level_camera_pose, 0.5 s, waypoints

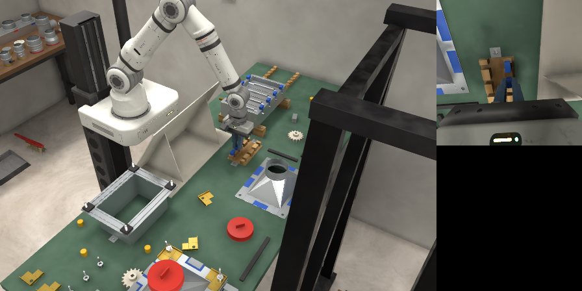R 65 1014 1211, 0 100 0, -84 0 54, 11. Base. Camera 1051, -1 64 77, 100 1 0
R516754553500600500416500554011 B500500500

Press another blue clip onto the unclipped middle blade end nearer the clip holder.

R517745555499600501416499554000
